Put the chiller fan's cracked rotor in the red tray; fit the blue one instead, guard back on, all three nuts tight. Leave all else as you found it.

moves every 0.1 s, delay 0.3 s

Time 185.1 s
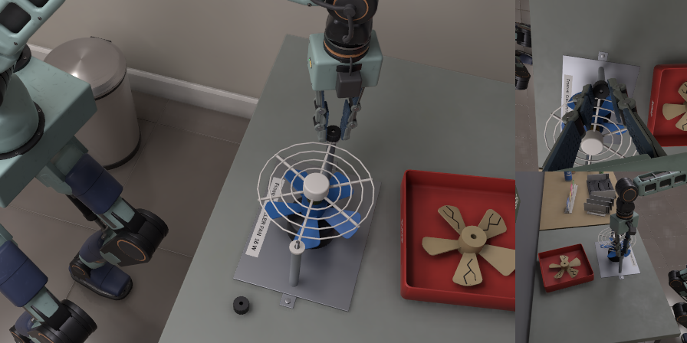C555 R533719428500600501600500500024e447641445

R500500500499558500500
R500500500499557500500
R500500500500554500500
R500500500500534500500
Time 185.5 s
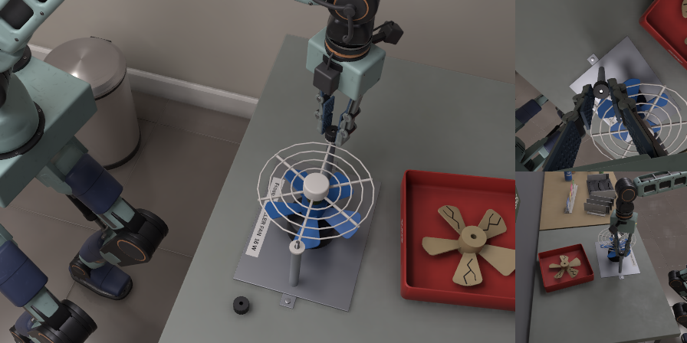C555 R533719428499600501566501425024e449642448

hold
R499500500500504500500
hold
hold
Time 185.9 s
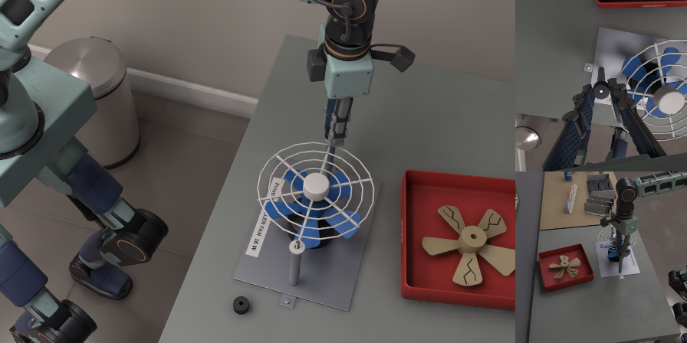C555 R534719428499600501511501401024e450643452

R500500500500509501500
R500500500500516501500
R500500500500518500500
R500500500500519500500
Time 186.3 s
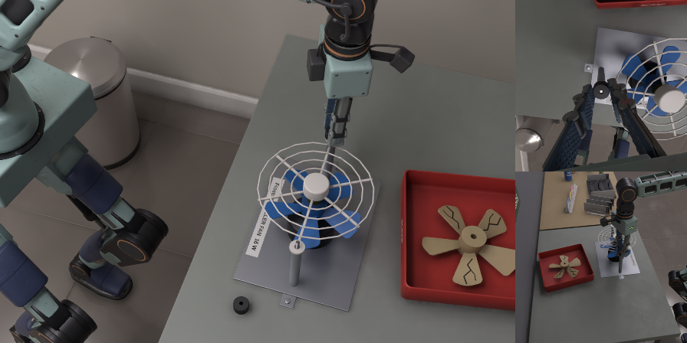C555 R534719428500600501510501401024e449643452

R500500500500519500500e503504513
R500501500500517500500e508511525
R500500500499511500500
Re503505510
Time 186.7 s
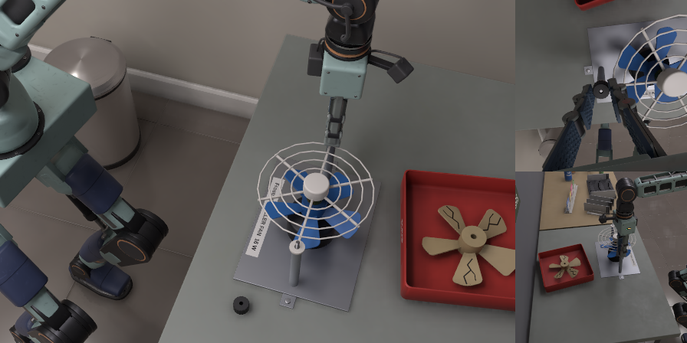C555 R533719428499600501482501402024e450644453

hold
hold
R500499500500501500516
hold
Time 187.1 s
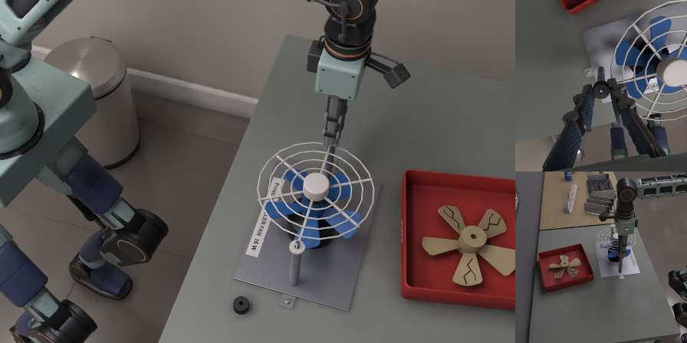C555 R534719428499600501471500404024e452647460

hold
hold
hold
hold
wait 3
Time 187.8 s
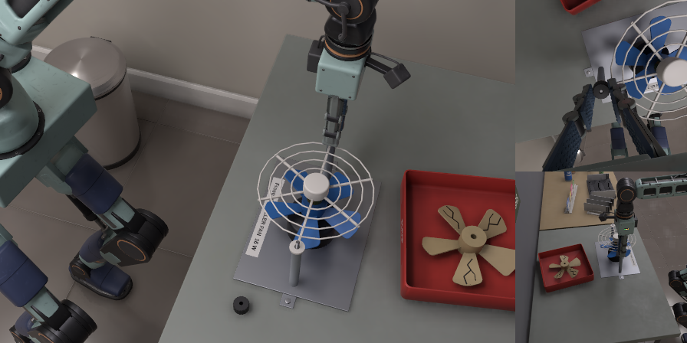C555 R534718428499600501470500404027e453647460

R500493500
R499486499500499500506
R497483495500493500500
R493485490500485500500
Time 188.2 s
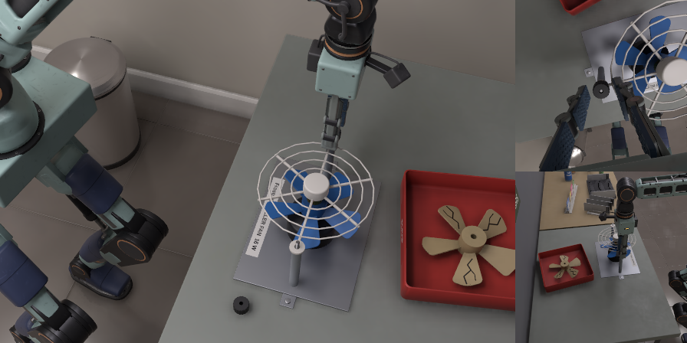C555 R534718428499600501470500405040e453647460

R487489477500474500500
R479493466500464500500e489488486
R475497458500460500500
R474500457500460500500
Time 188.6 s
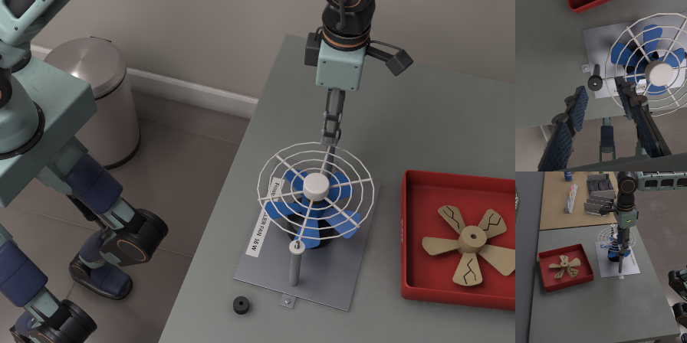C555 R531711425499600500486500401046e451645458

R473502456500459500500
R473502456500459500500
R474501457500460500500
R474502455500460501500
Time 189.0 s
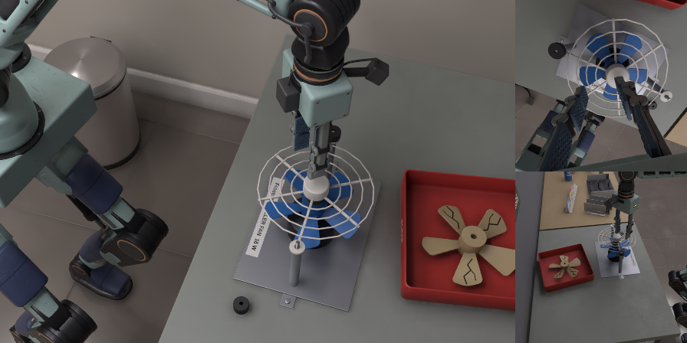C555 R521710406500600501544501410046e445639451

R473503455500459501500
R474505456500457500500
R475512459500454500500
R478522464500451500500
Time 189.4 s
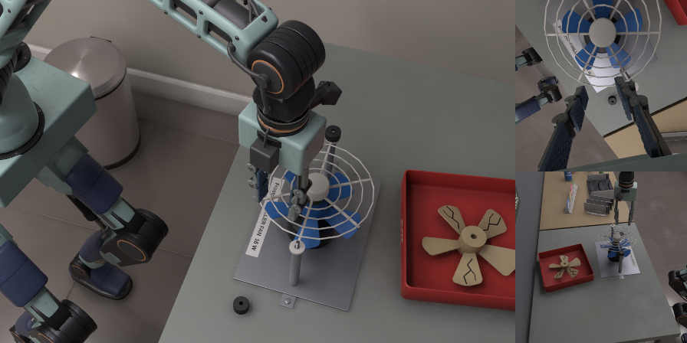C555 R509711387499600501587501452046e440636441

R485534474499450500500
R490543483499451500500
R496545492500457500500
R499542498500464500500
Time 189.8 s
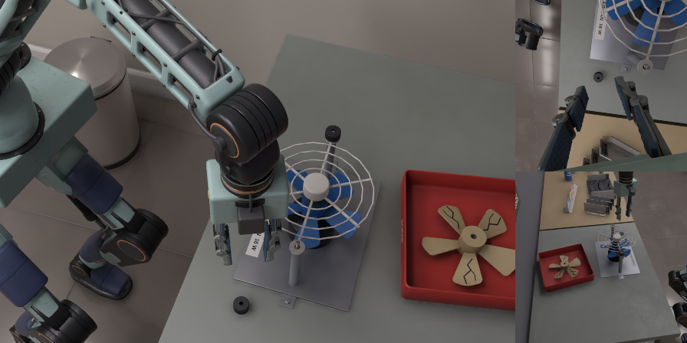C555 R499719370499600501598500521046e436635430

R500532501500474500500
R500520501500484500500
R500508500499493499500
hold
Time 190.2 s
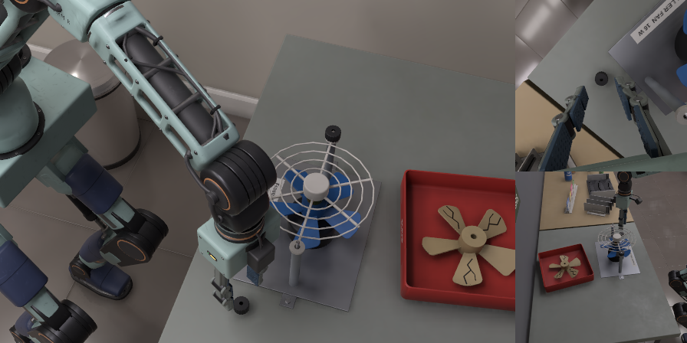C555 R497738367499600501568500573046e437638424

R500500500500500500500
R500500500
hold
R500500500500500500494
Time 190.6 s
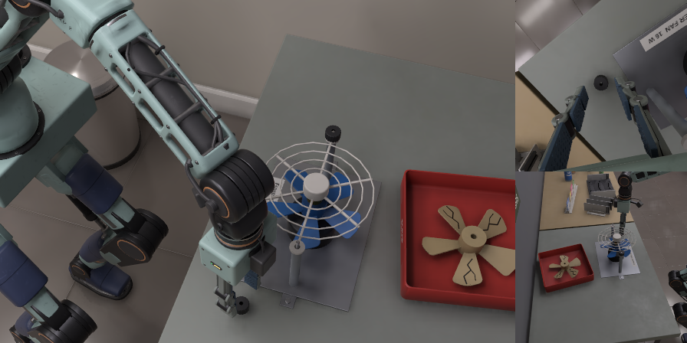C555 R497741367500600500561500580046e438638423

R501503500
R501508500
R500513500
R500516500
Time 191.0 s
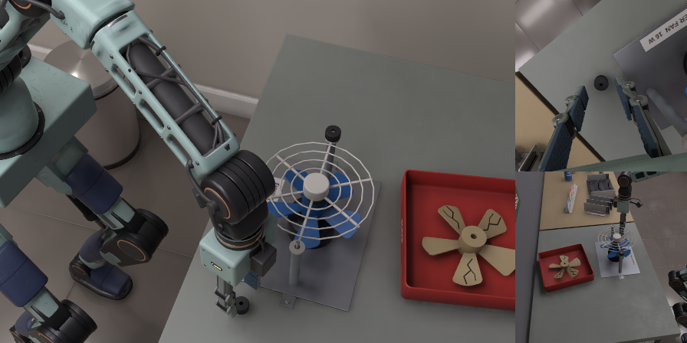C555 R497741367499600501561500580043e438639423

R501514500
R500510500
R500505500
R500502500
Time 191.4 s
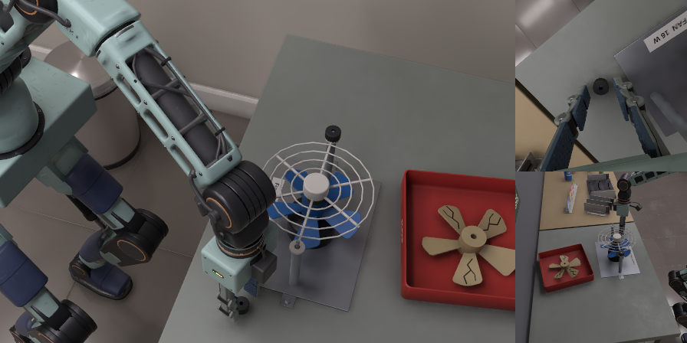C555 R497747367499600501561500580040e439640422

hold
R500500500500500500475
hold
hold
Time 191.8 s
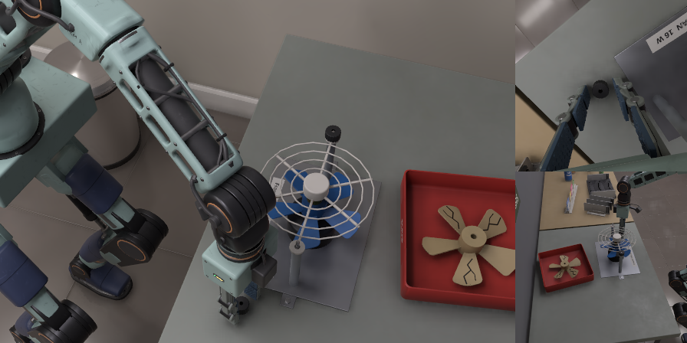C555 R497749367499600501561500580040e440641421

hold
hold
hold
hold
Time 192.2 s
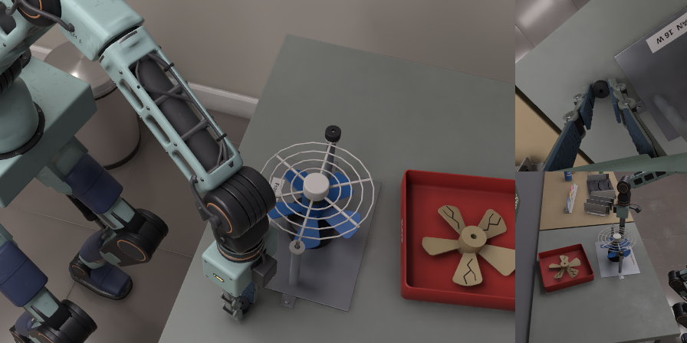C555 R497749367499600501561500580024e440641421

hold
R500492500500497500500
R500482500500491500500e496495504
R500467500500475500500
R501456501500458500500
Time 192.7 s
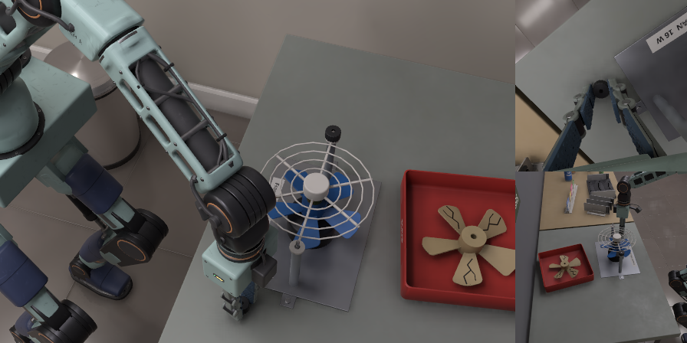C555 R497749367499600501561500580024e440641421

R504451502500448500500
R510452505501444501500
R519458509501443501500
R527465513500443500500
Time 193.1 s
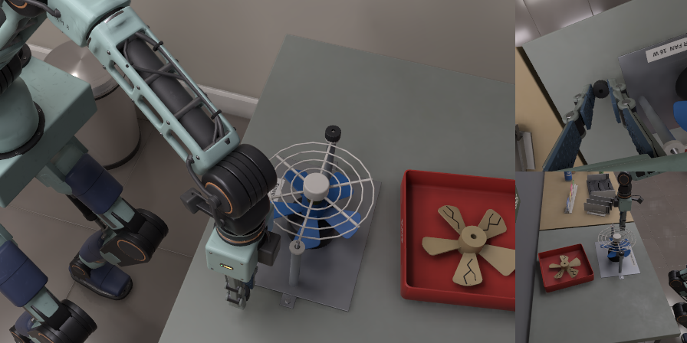C555 R497736367500600500528500596024e436637422

R534475517500445500500
R536483518500449500500
R528494514501460500500
R517501508501472500500
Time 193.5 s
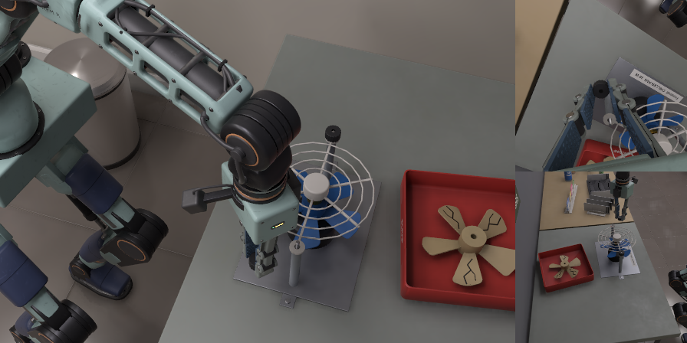C555 R505717371499600500445499583024e434637420

R508503504500484499500
hold
hold
hold
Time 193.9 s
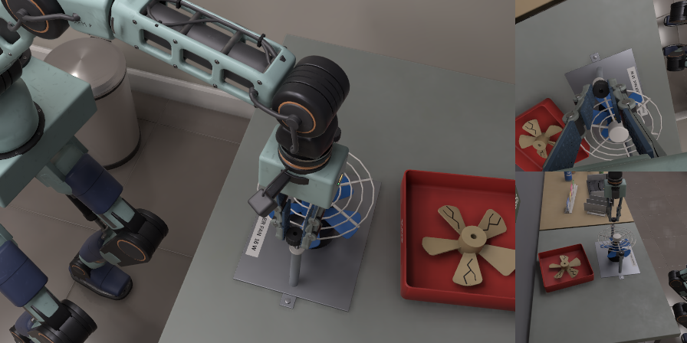C555 R517713377499600501406499535024e440642418

hold
hold
R500502499500476500500
R500504499500451501500
R500505499501444501500
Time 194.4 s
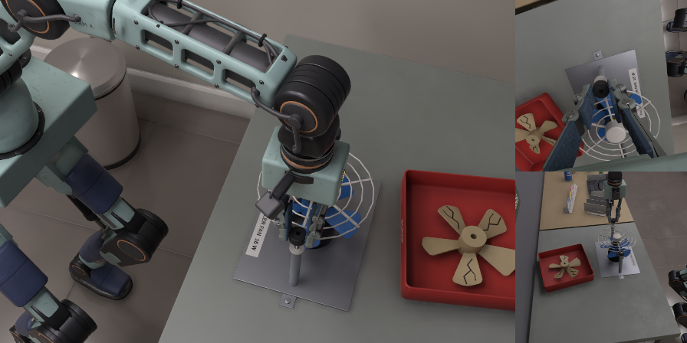C555 R517713377500600500405500531024e440642418

R501505500501444500500
R500505500500444499500
R500504501500446500500
R500505500500467500500e500501498
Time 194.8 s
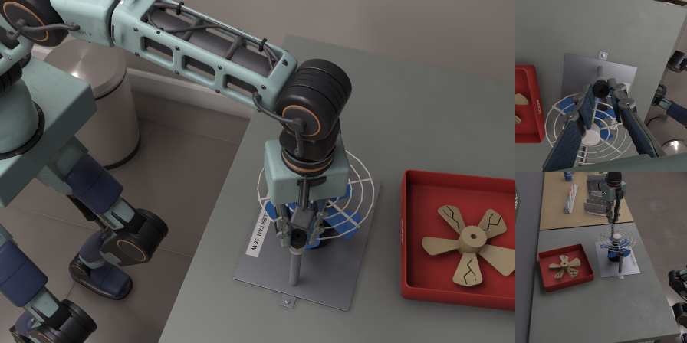C555 R517714377499600501404499474024e439643415

R500506500500489500500
R500504500
R500503500500504500500
R500503500500525500500
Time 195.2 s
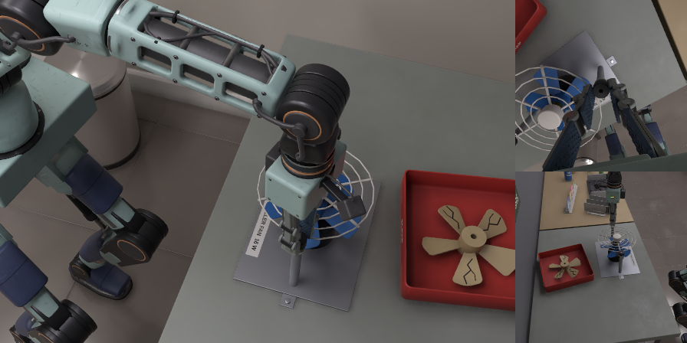C555 R517717377499600501444500417024e437643412

R500502500500547500500
R500502500500556500500
R500502500500558500500
R500502499500558500500
